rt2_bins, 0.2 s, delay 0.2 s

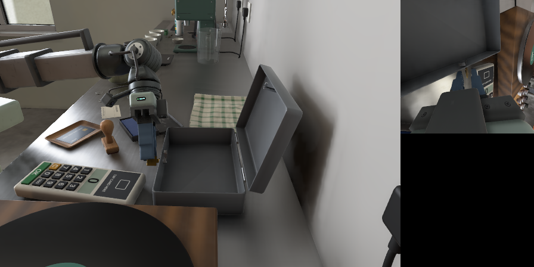R 846 -42 43, 31 -55 -78, 26 -74 62, 21. Camera 1125 -487 380, -30 82 -48, 94 35 1

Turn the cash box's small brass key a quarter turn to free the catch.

0 130 121 133 164 141 129 133
